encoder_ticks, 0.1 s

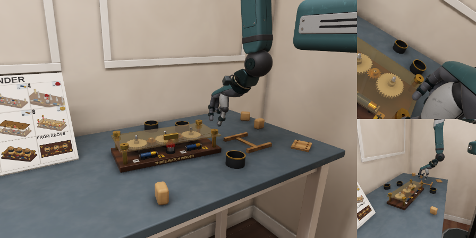R joints -8 63 127 -50 18, 479 88 119, 5 19 -98, 99 -10 4, 20, tips 15 22 124, 15 71 125, 6 43 74. Torso joints 907. Base. Camera -186 591 385, 84 -45 -31, -48 -88 1
1951,2764,3489,1478,2249,20,15,22,124,15,71,125,6,43,74,907,0,0,2048

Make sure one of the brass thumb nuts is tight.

1952,2764,3487,1480,2248,20,15,22,124,15,71,125,6,43,75,907,0,0,2048
